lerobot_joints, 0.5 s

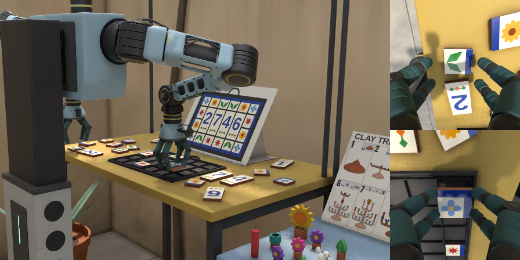R joints 78 40 -112 127 -117 72 93, 299 -103 48, 0 0 -100, -100 -1 0, 45, tips 19 -30 131, 19 31 131, -19 30 131, -19 -31 131. L joints 42 108 -84 124 -103 48 20, 254 448 48, 1 0 -100, 100 -3 1, 61, tips 19 39 131, 19 -39 131, -19 -38 131, -19 38 131. Torso joints 792. Base. Camera -664 -1268 442, 66 73 -19, 74 -67 1
{"right_j1.pos": 77.7, "right_j2.pos": 39.9, "right_j3.pos": -112.5, "right_j4.pos": 127.2, "right_j5.pos": -117.1, "right_j6.pos": 72.3, "right_j7.pos": 92.7, "right_grip.pos": 40, "right_thumb_x.pos": 18.5, "right_thumb_y.pos": -30.5, "right_thumb_z.pos": 130.6, "right_index_x.pos": 18.6, "right_index_y.pos": 30.5, "right_index_z.pos": 130.9, "right_middle_x.pos": -18.6, "right_middle_y.pos": 30.0, "right_middle_z.pos": 130.9, "right_ring_x.pos": -18.6, "right_ring_y.pos": -31.0, "right_ring_z.pos": 130.9, "left_j1.pos": 41.6, "left_j2.pos": 107.8, "left_j3.pos": -84.4, "left_j4.pos": 124.0, "left_j5.pos": -103.3, "left_j6.pos": 48.3, "left_j7.pos": 20.3, "left_grip.pos": 55, "left_thumb_x.pos": 18.8, "left_thumb_y.pos": 38.6, "left_thumb_z.pos": 130.7, "left_index_x.pos": 18.6, "left_index_y.pos": -38.9, "left_index_z.pos": 130.9, "left_middle_x.pos": -18.6, "left_middle_y.pos": -38.4, "left_middle_z.pos": 131.1, "left_ring_x.pos": -18.6, "left_ring_y.pos": 38.5, "left_ring_z.pos": 131.2, "t1.pos": 792.3, "forward.pos": 0.0, "left.pos": 0.0, "turn_left.pos": 0.0}

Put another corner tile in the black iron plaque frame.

{"right_j1.pos": 76.3, "right_j2.pos": 39.6, "right_j3.pos": -113.6, "right_j4.pos": 125.3, "right_j5.pos": -118.8, "right_j6.pos": 70.8, "right_j7.pos": 91.6, "right_grip.pos": 27, "right_thumb_x.pos": 18.5, "right_thumb_y.pos": -21.9, "right_thumb_z.pos": 129.1, "right_index_x.pos": 18.6, "right_index_y.pos": 14.6, "right_index_z.pos": 127.3, "right_middle_x.pos": -18.6, "right_middle_y.pos": 15.3, "right_middle_z.pos": 127.5, "right_ring_x.pos": -18.6, "right_ring_y.pos": -15.7, "right_ring_z.pos": 127.4, "left_j1.pos": 41.2, "left_j2.pos": 105.6, "left_j3.pos": -84.5, "left_j4.pos": 121.9, "left_j5.pos": -103.9, "left_j6.pos": 48.5, "left_j7.pos": 20.6, "left_grip.pos": 56, "left_thumb_x.pos": 18.8, "left_thumb_y.pos": 39.6, "left_thumb_z.pos": 130.7, "left_index_x.pos": 18.6, "left_index_y.pos": -39.2, "left_index_z.pos": 130.9, "left_middle_x.pos": -18.6, "left_middle_y.pos": -38.5, "left_middle_z.pos": 131.2, "left_ring_x.pos": -18.6, "left_ring_y.pos": 38.3, "left_ring_z.pos": 131.3, "t1.pos": 792.2, "forward.pos": -0.2, "left.pos": -0.2, "turn_left.pos": 0.0}
